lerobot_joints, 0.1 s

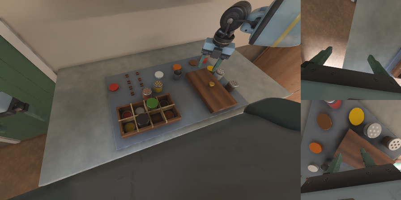R joints 137 67 -109 97 -85 84 -108, 510 -424 94, -1 0 -100, -69 -73 0, 58. L joints -2 134 20 116 117 -57 39, 455 337 119, -1 0 -100, 0 -100 0, 110. Torso joints 331. Base. Head -19 58. Camera 203 -22 457, 50 -17 -85, -32 -95 0
{"right_j1.pos": 136.6, "right_j2.pos": 67.1, "right_j3.pos": -108.9, "right_j4.pos": 97.4, "right_j5.pos": -84.7, "right_j6.pos": 84.1, "right_j7.pos": -107.6, "right_grip.pos": 53, "left_j1.pos": -2.3, "left_j2.pos": 134.1, "left_j3.pos": 19.9, "left_j4.pos": 116.2, "left_j5.pos": 116.7, "left_j6.pos": -57.0, "left_j7.pos": 39.1, "left_grip.pos": 100, "t1.pos": 331.3, "forward.pos": 0.0, "left.pos": 0.0, "turn_left.pos": 0.0, "pan.pos": -18.9, "tilt.pos": 58.2}

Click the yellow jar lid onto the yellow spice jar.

{"right_j1.pos": 135.1, "right_j2.pos": 66.8, "right_j3.pos": -107.8, "right_j4.pos": 87.6, "right_j5.pos": -84.3, "right_j6.pos": 84.7, "right_j7.pos": -116.0, "right_grip.pos": 53, "left_j1.pos": -2.3, "left_j2.pos": 134.1, "left_j3.pos": 19.9, "left_j4.pos": 116.2, "left_j5.pos": 116.7, "left_j6.pos": -57.0, "left_j7.pos": 39.1, "left_grip.pos": 100, "t1.pos": 331.3, "forward.pos": -0.1, "left.pos": -0.2, "turn_left.pos": 0.0, "pan.pos": -18.9, "tilt.pos": 58.1}
